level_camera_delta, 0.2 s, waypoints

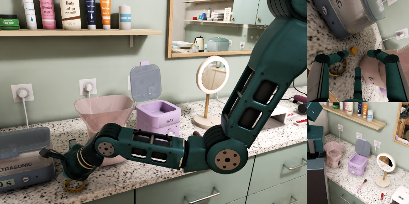R -234 434 600, -41 54 73, 62 -42 66, 55, tips 0 -36 152, 31 18 153, -31 18 153. Camera 1362, 1 35 94, 100 -2 0

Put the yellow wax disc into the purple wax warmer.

R496505509500500500501t500500500i500501500m500501500
